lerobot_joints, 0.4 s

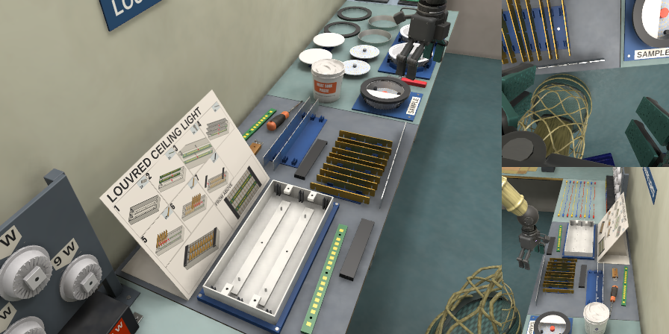R joints 156 3 23 126 -21 -35 38, 558 -63 250, 0 0 -100, 0 -100 0, 112. Torso joints 606. Camera 72 893 812, 60 -46 -66, -66 -75 -8
{"j1.pos": 156.1, "j2.pos": 3.4, "j3.pos": 23.2, "j4.pos": 126.0, "j5.pos": -21.4, "j6.pos": -34.8, "j7.pos": 38.0, "grip.pos": 100, "t1.pos": 606.3}

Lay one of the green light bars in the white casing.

{"j1.pos": 156.1, "j2.pos": 3.2, "j3.pos": 23.3, "j4.pos": 125.9, "j5.pos": -21.2, "j6.pos": -34.9, "j7.pos": 38.1, "grip.pos": 100, "t1.pos": 606.2}
